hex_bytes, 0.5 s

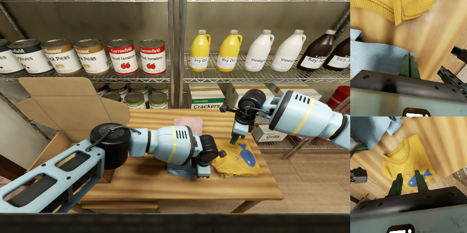R 264 494 371, 0 100 1, 42 -1 91, 33. L 109 619 270, -1 100 1, 1 1 -100, 2. Base. Head 0 44. Camera 1439, 0 69 72, 100 0 0

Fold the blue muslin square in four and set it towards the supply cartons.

80E75280080A7FD73BB3975C7E55797DB8214B9F79800800800800800
